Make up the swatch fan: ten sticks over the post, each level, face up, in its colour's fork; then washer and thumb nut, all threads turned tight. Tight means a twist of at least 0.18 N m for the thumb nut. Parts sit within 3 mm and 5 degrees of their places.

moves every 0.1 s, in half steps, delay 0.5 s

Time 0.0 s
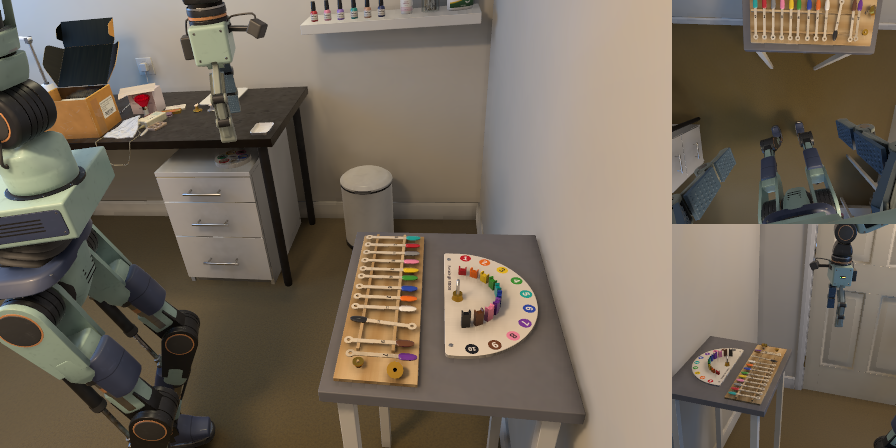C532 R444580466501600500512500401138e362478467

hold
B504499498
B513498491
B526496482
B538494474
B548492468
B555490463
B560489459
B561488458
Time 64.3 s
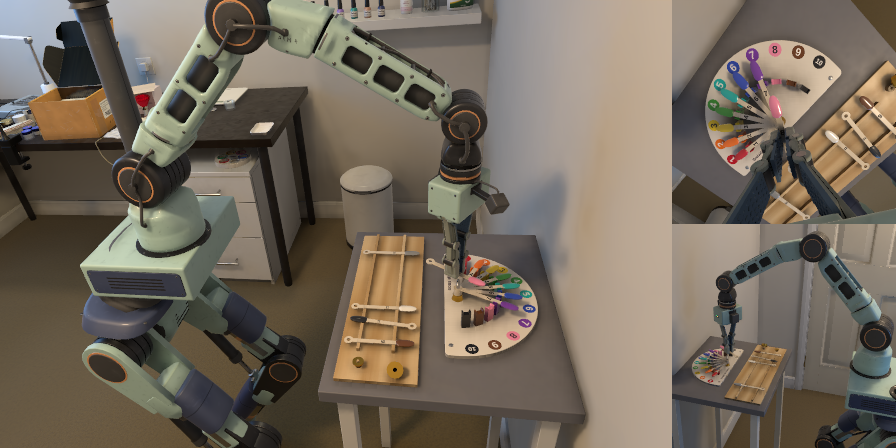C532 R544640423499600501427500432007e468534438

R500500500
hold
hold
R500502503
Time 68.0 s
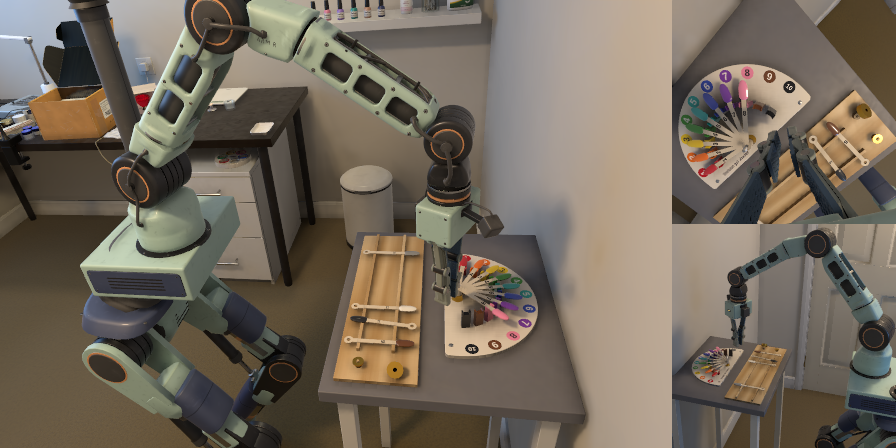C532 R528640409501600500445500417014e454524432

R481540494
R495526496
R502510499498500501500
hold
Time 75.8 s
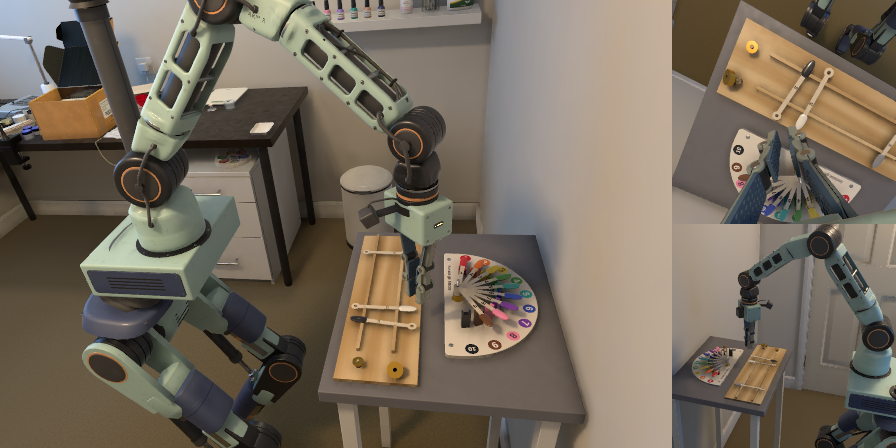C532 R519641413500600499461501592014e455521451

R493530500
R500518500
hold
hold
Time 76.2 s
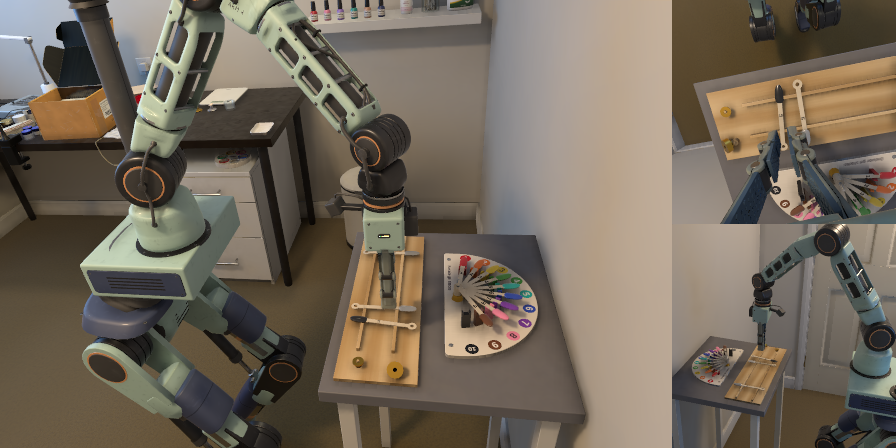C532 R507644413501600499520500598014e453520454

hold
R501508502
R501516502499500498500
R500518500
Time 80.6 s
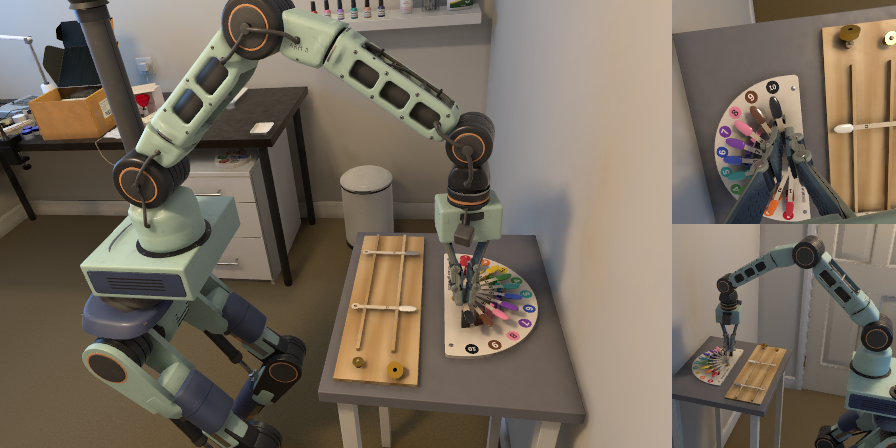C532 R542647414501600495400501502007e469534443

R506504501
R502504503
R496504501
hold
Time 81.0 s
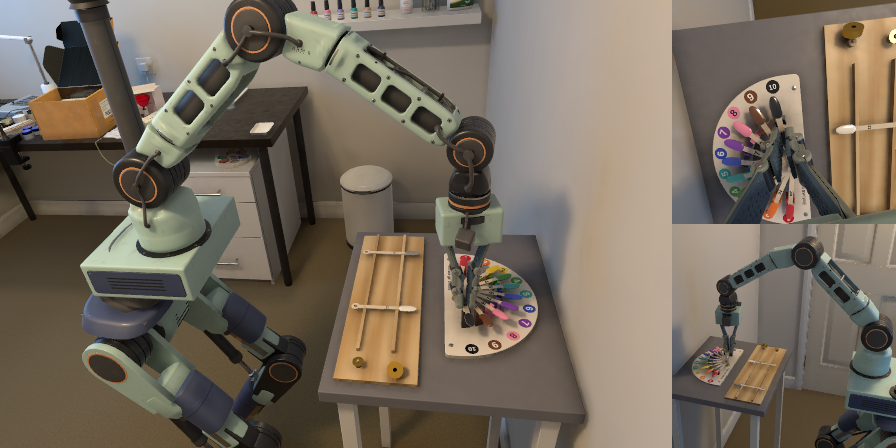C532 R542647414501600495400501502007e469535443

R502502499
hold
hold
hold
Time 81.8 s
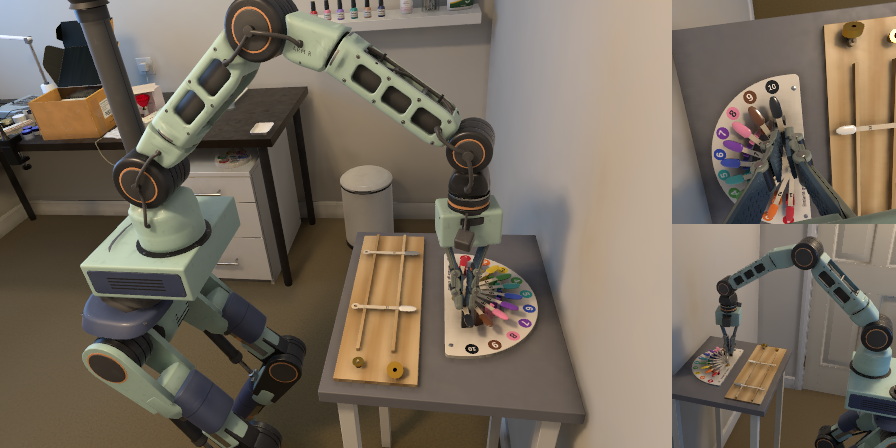C532 R542648414500600495400501501007e470535443

R500494500
R500484500
R491472494
R472462486
R448466474502500499500
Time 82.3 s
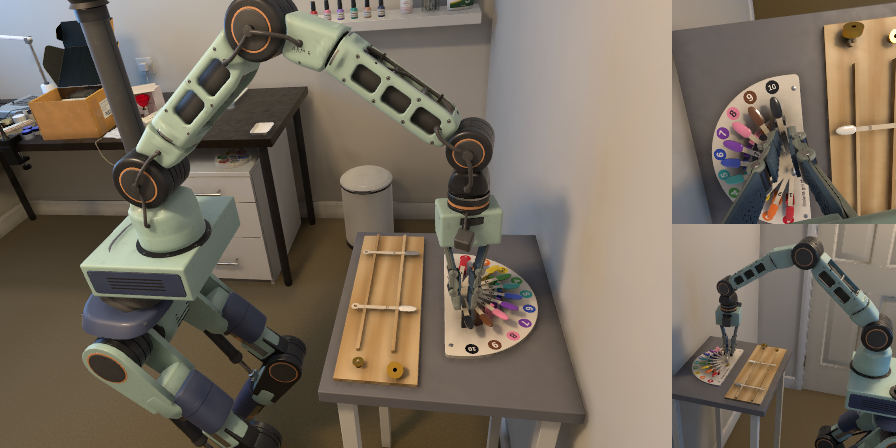C532 R542648414501600495400501501014e470535443

R427484465503500500500
R416498460503498500513
R412500458503498500500e448466476
R414498457503500500500
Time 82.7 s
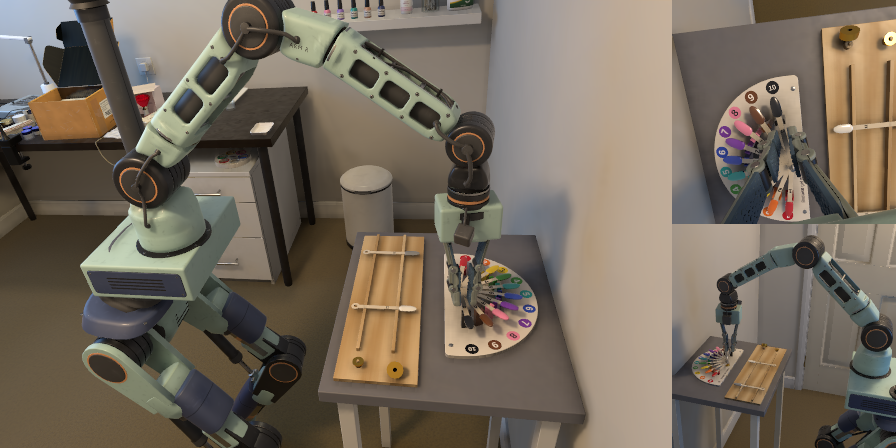C532 R541643413501600495400501501014e466531443

R414500457504500502500
R413502460
R412504458503498500500
R425514463
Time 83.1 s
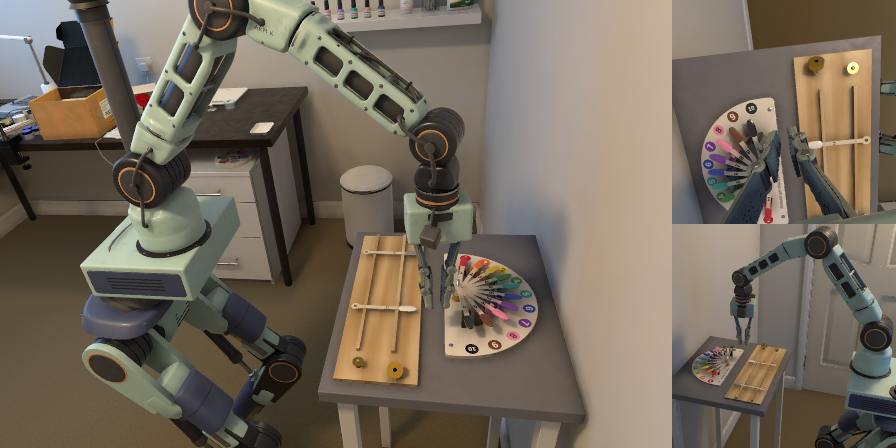C532 R524640405501600496400501501020e455523439

R444532472501500502500
R467542485
R484536492501500502500
R496520498
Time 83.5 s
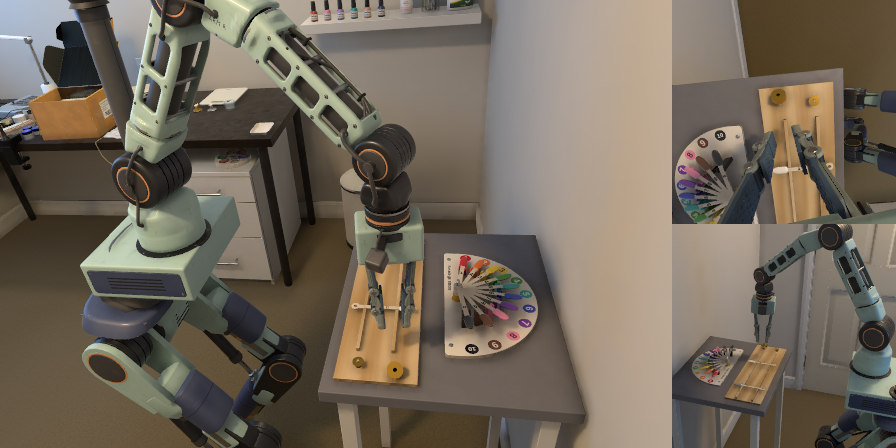C532 R505640396501600498400501500027e444518436

R500508500
hold
hold
R500508500
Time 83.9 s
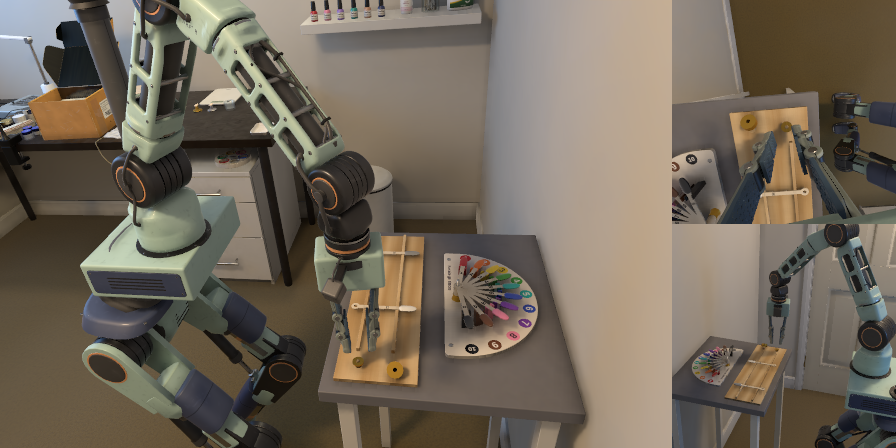C532 R494647391501600500400501500027e444519432

R502518499
R502520499
R500516500
R498512501
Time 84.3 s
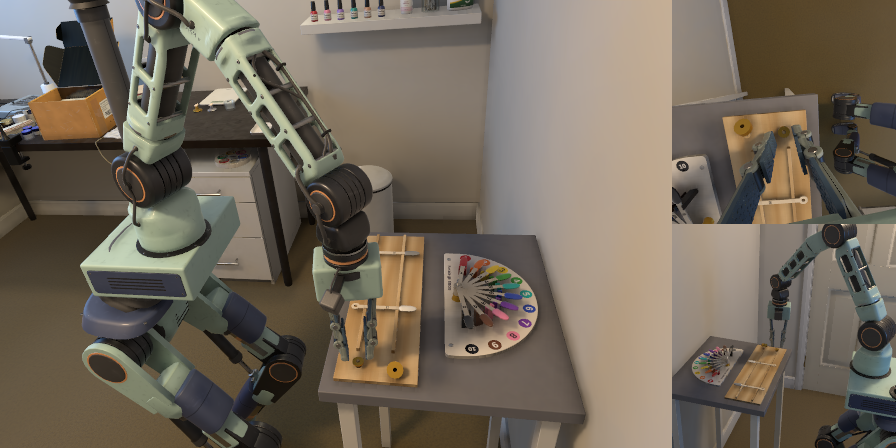C532 R494649391501600500400501500027e445519432

R500510500
hold
hold
R500500500500500500473
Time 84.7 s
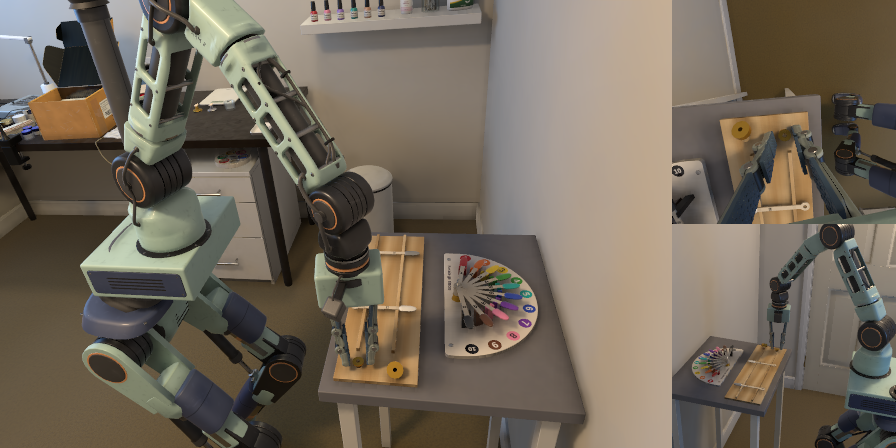C532 R494653390501600500400501500027e447521431

hold
hold
hold
hold
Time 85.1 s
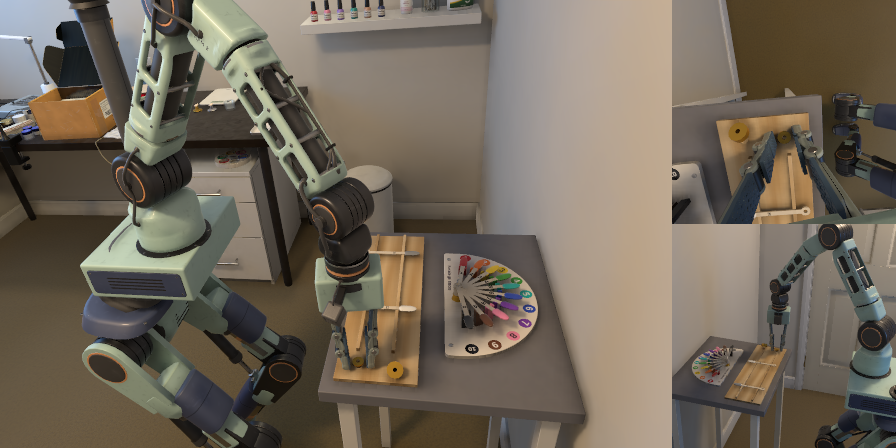C532 R494654390501600500400501500027e447521430

hold
R500496500
R500486500
R501472502
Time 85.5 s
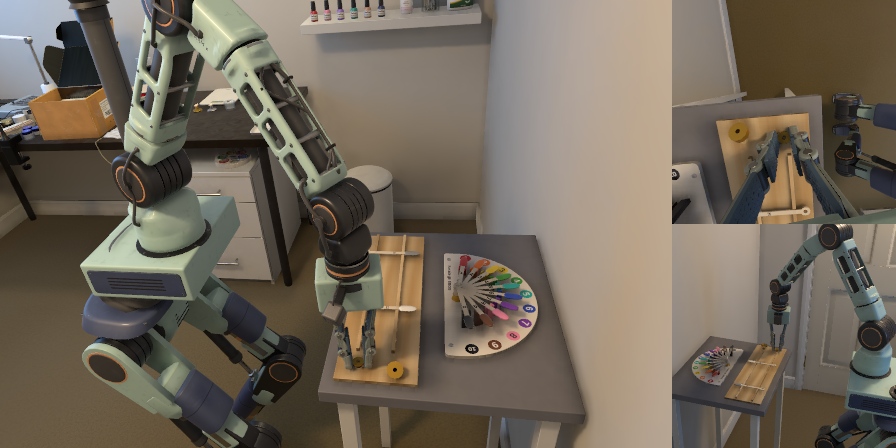C532 R494654390501600500400501500018e447521430

R509450506
R522434516
R546450536
R570476555
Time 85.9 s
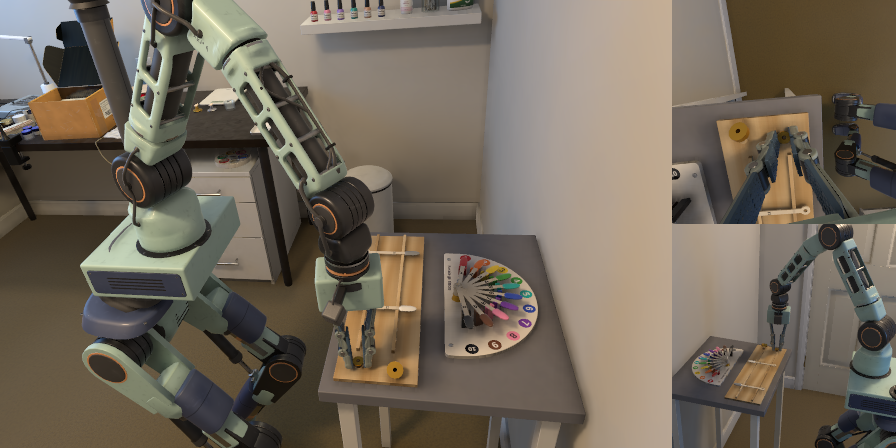C532 R494653390501600500400501500017e447521431

R584494563
R584500563500502500500
R584502563500502500500
R586502566
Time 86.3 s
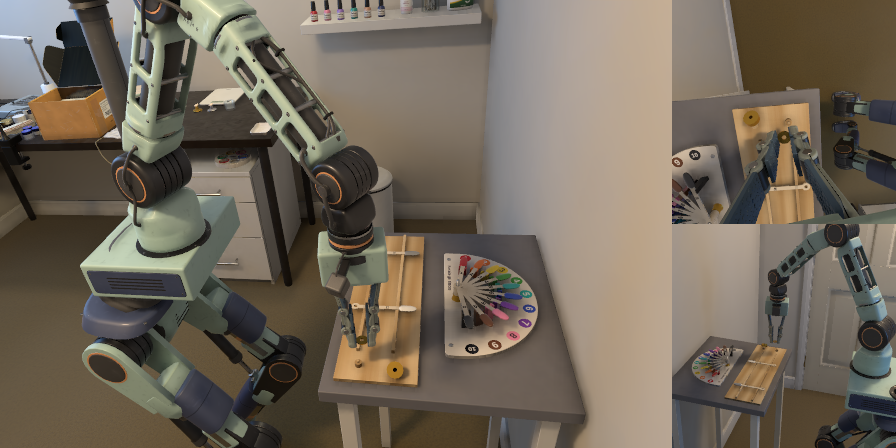C532 R499641395501600500400501500017e443517436

R585500564
R582500561
R578502559
R568506552500502497500
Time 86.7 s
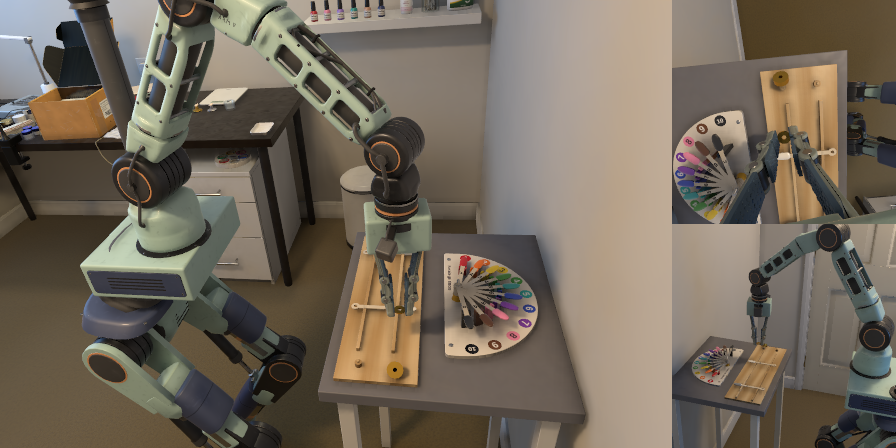C532 R518640409500600500400500501017e453521440

R545512534
R521518515
R507512502
R501504502500500500500
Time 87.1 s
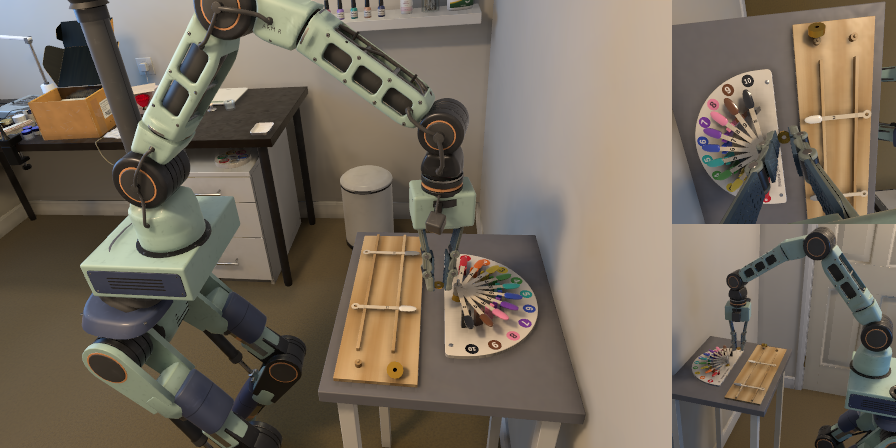C532 R536641422500600500400500501017e463528445

hold
hold
R499504498
R499506498
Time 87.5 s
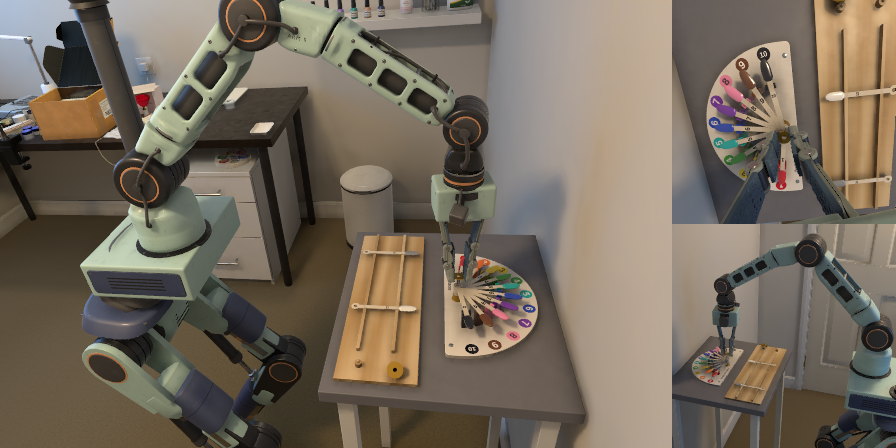C532 R543643427501600500400501502017e467532447

R499508498
R500510500
R497516500
R496520498
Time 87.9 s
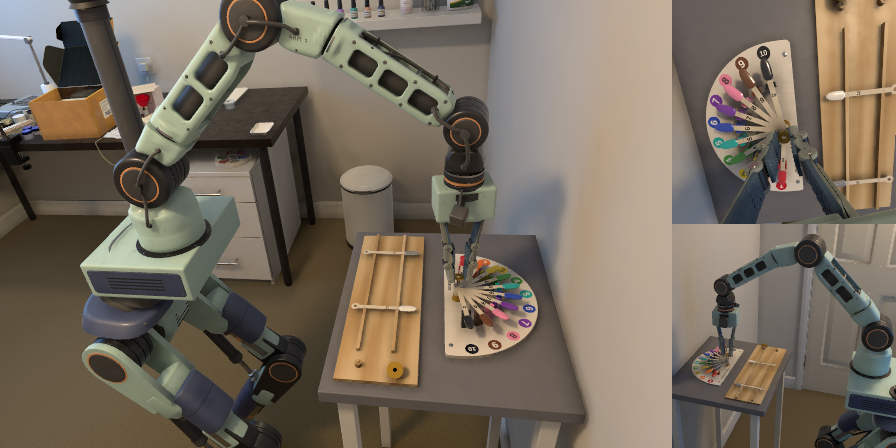C532 R543644427500600500400500502017e467532447

R502514499
R504506499
R500502500
R496502501
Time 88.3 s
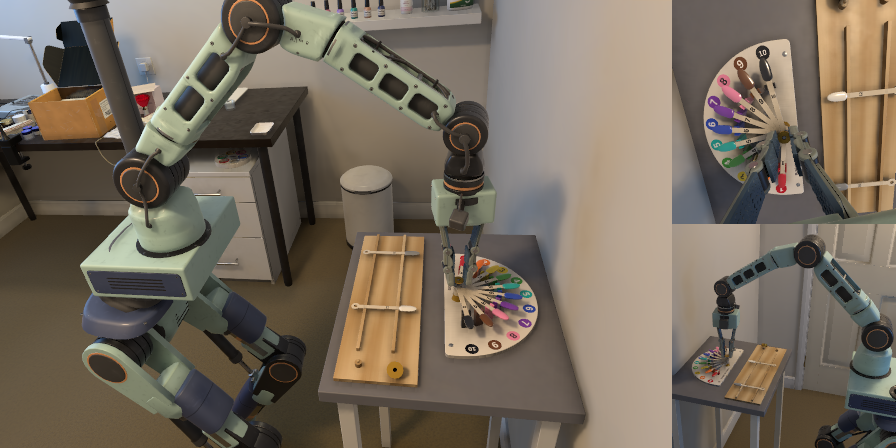C532 R542646427500600500400500502017e468533447

R500502503
R504502502
hold
R499500498
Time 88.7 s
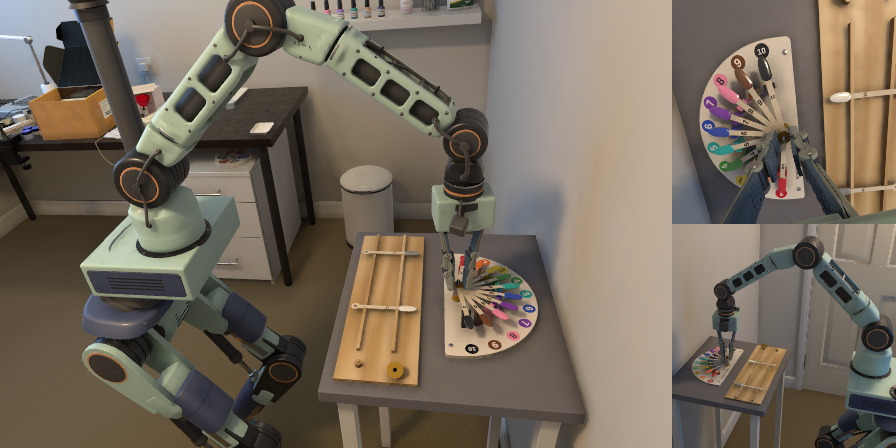C532 R543648427500600500400500502017e469534446

hold
hold
hold
R500500500500500500510
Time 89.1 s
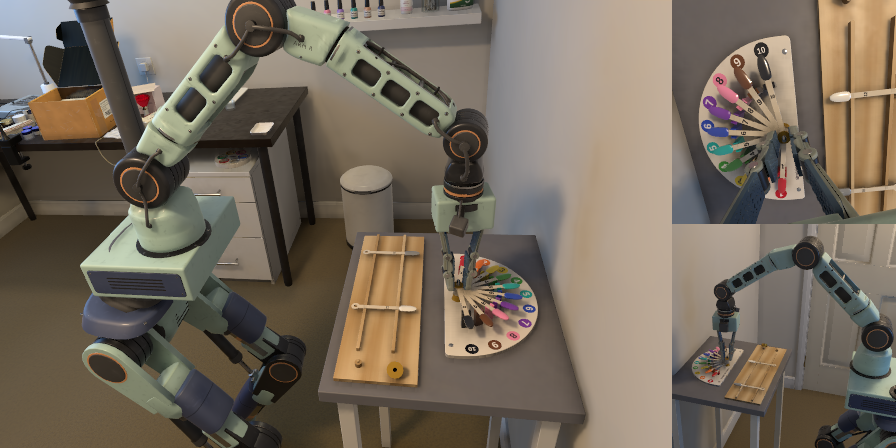C532 R543648427500600500400500502017e469534447

R500500500500500500508
hold
hold
R500492500
R500482500
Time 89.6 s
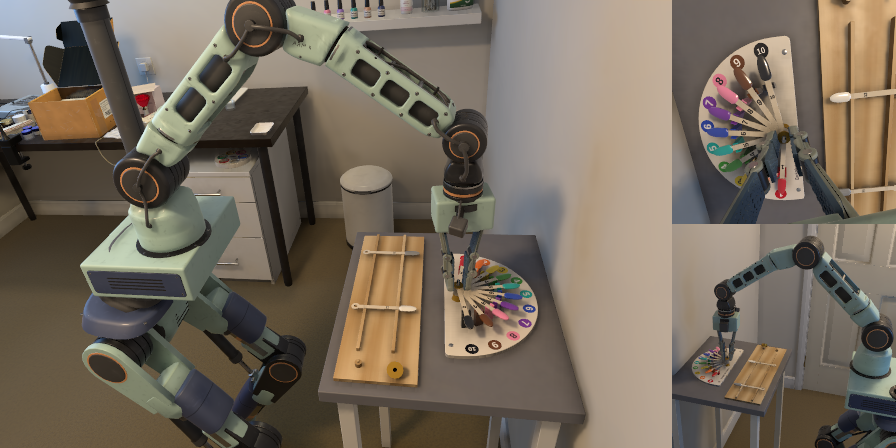C532 R542648427500600500400500502017e469534447

R497470492497488500500
R487462480492464499500
R478466467486440498510
R472484459481424494500e457466485
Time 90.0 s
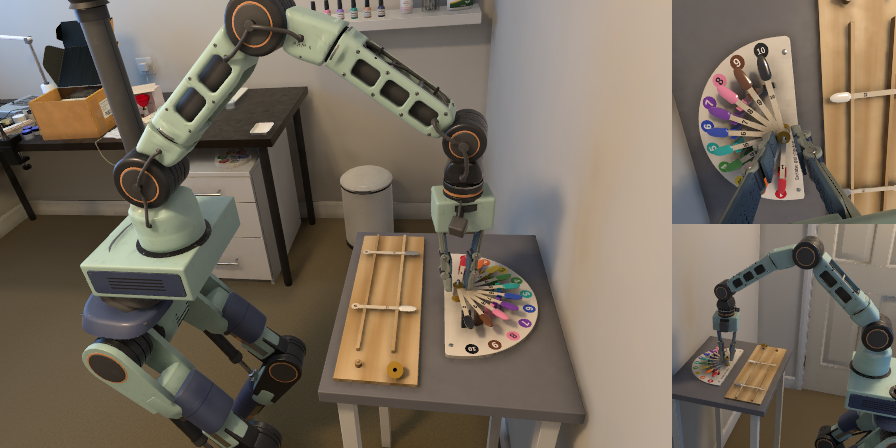C532 R542648427500600500400500502026e469533447

R468496454481416491500
R467498452482412489500
R468500454484412485500
R470500455487410482500
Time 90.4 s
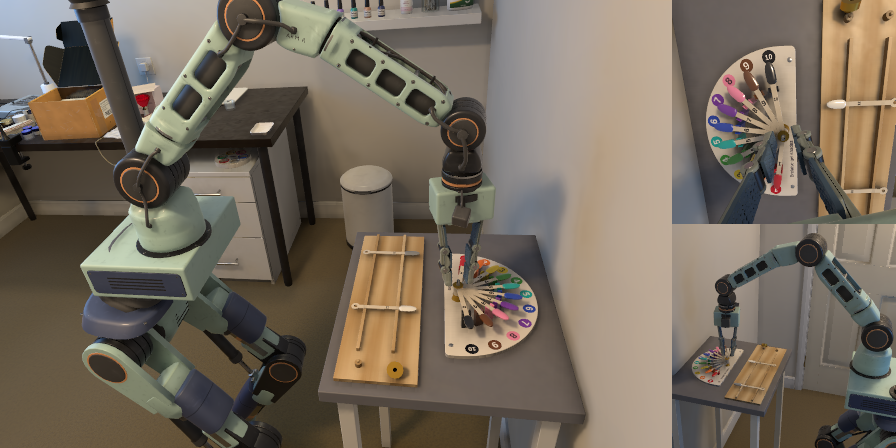C532 R541641424502600495401501483026e464529446

R472500459490418483500
R475500463494428485500
R477500469498436487500
R476500468499436486500
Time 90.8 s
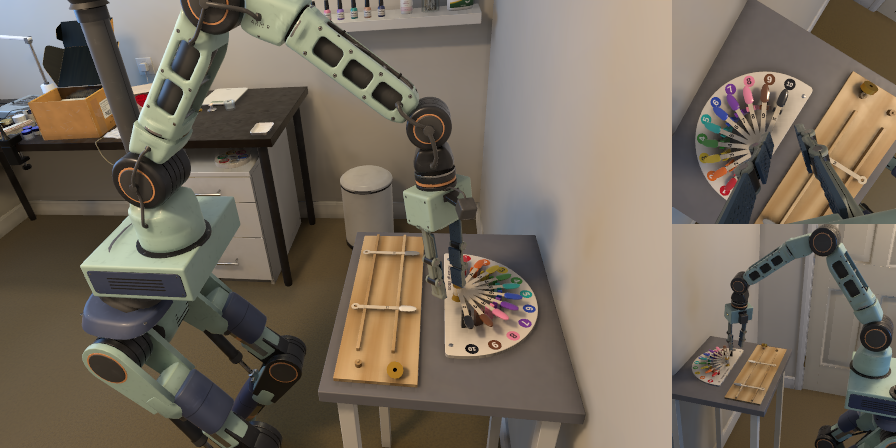C532 R534640414516598486432501427035e451520441

R476500468501436484500e441520407
R475500466504436485500e440532402
R475498463507428482500e434554384
R469498458510416480500e437576375
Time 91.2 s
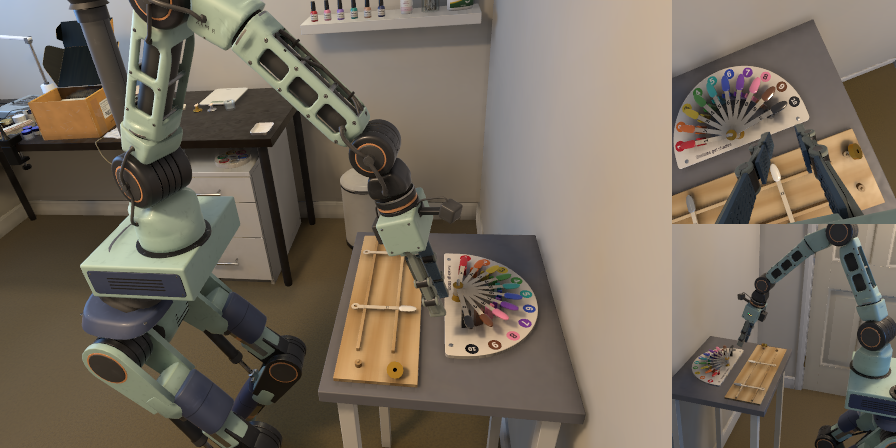C532 R528640406535594494484500401035e438518427

R466498453513410480500e454596380
R466500453517410483500e482614391
R464502455518412487500
R461508454520410490500
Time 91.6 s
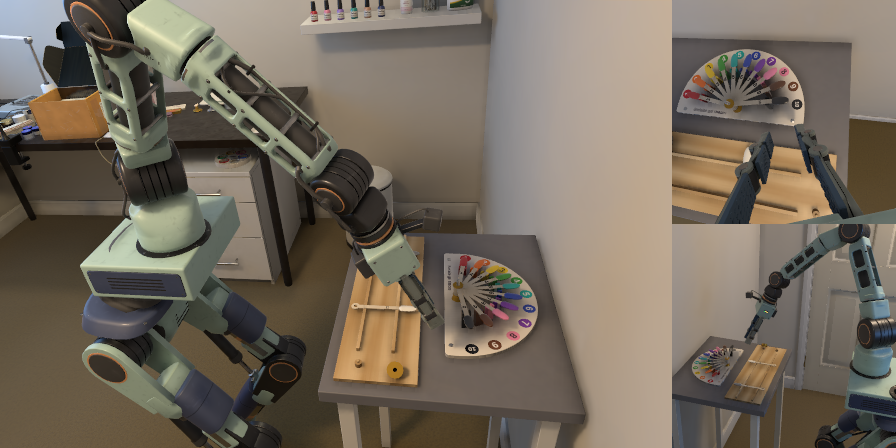C532 R523640399543589515532500405035e425525405

R467526462518424494500
R477548475513446498500
R486550488506468501500
R495542496
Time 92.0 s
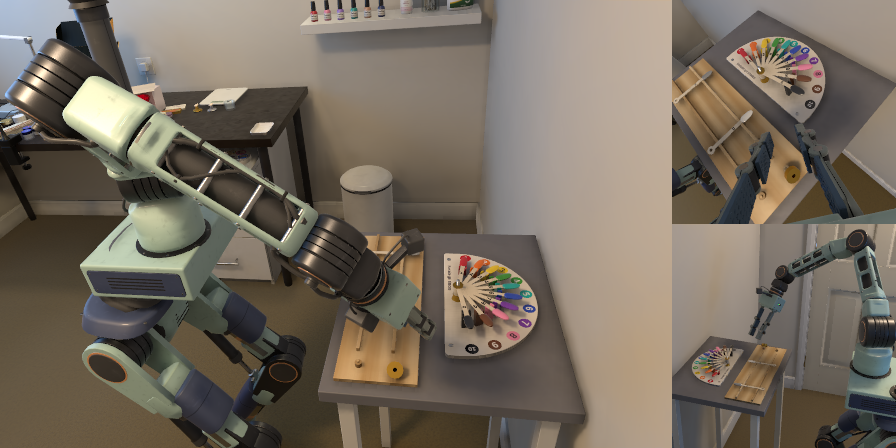C532 R515639389533580550584500445035e420548382

R498524501498496501500
hold
hold
hold
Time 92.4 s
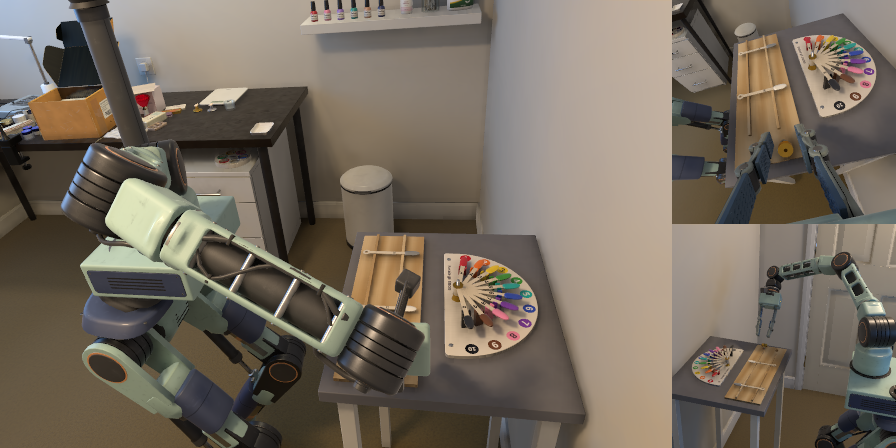C532 R509645381507572569600499492035e433569375

R499508498
R499518498500502500500
R499520498
R498518501
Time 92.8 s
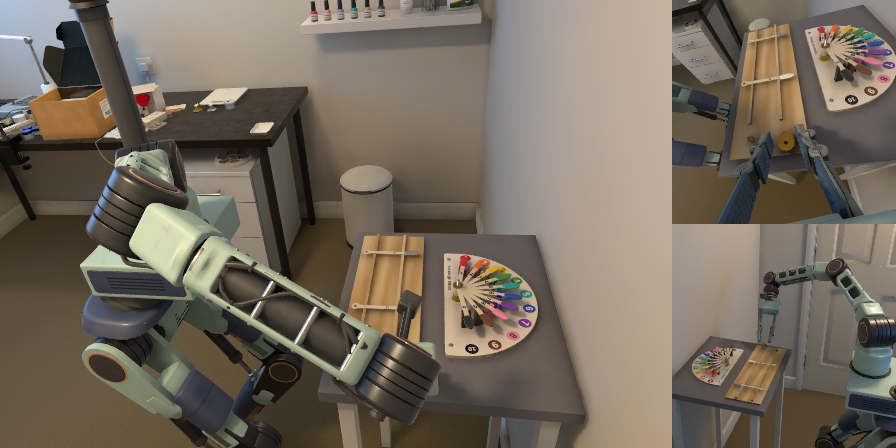C532 R509649381504572569600500495035e434571375

R500514500
R500508500500500500465
R500504500
hold
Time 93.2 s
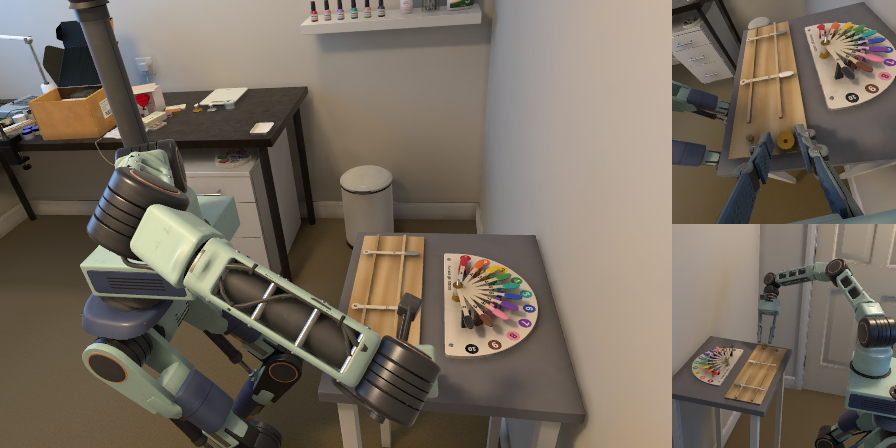C532 R509652381504572569600500494035e434573375

hold
hold
hold
R500498500
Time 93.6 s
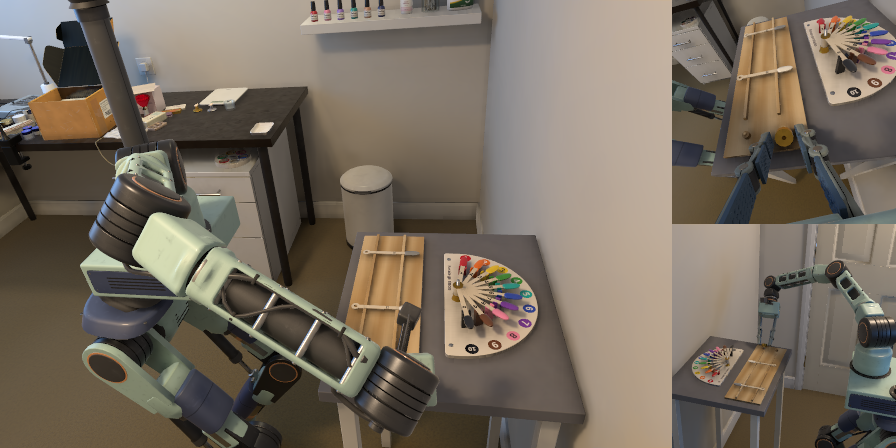C532 R508654381504572569600500494032e434574374

R500486500
R500470500
R502444503498496501500
R508426511496490501500
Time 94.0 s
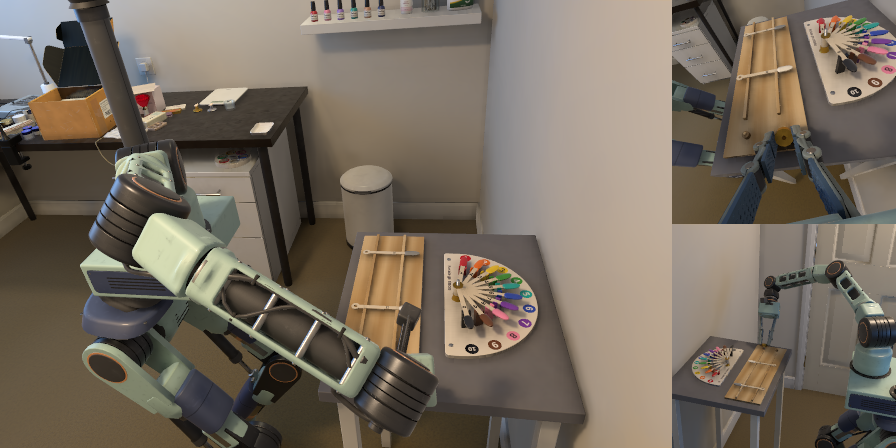C532 R508654381504572569600500494024e434574374

R527436537482466499500
R544462562470440497500
R557486580462426493500
R559498583462424486500
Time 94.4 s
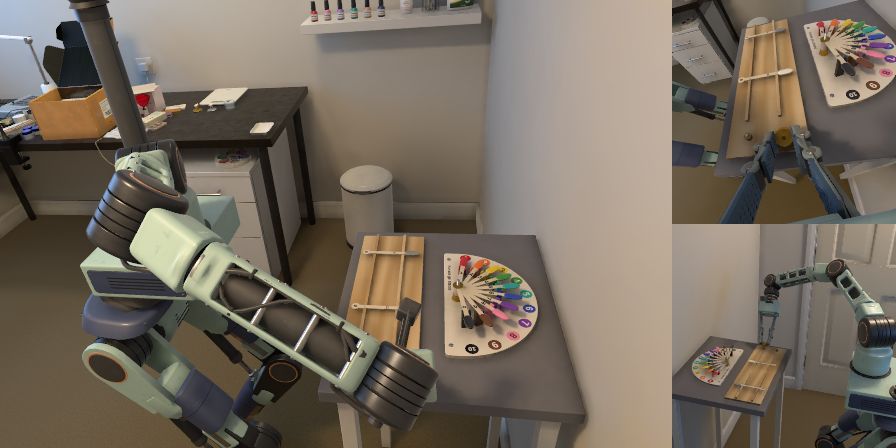C532 R508650381504572569600500494024e434570375

R559500583465424479500
R563500582467422475500
R563500582473422470500e530464555
R565500584478422467500e515466544
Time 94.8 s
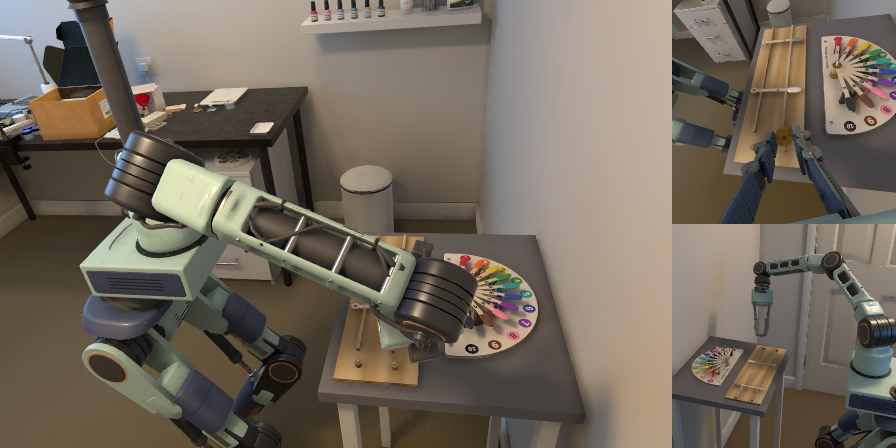C532 R515638391485582555596500527024e448560387

R560500578484428465500e505470531
R552504571491438467500
R534512547496458478500
R518518521499480488500
